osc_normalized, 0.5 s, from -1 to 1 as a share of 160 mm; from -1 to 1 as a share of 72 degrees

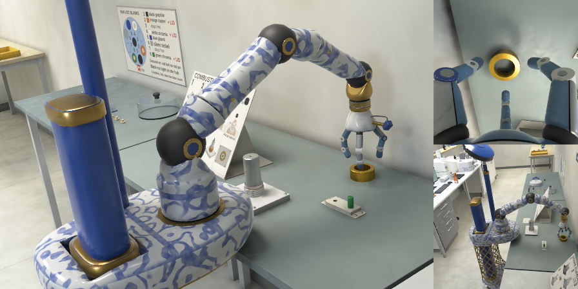R 650 6 68, 1 -1 -100, -91 41 -2, 86, tips 0 -51 147, 44 25 146, -44 25 147. Base. Camera -465 -1018 715, 49 80 -35, 82 -55 -12

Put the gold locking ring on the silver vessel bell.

[0.020, 0.027, -0.221, 0.000, 0.000, 0.000, -0.08, 0.000, 0.033, 0.000, -0.033, -0.019, 0.006, 0.027, -0.013, 0.000, 0.000, 0.000, 0.000]
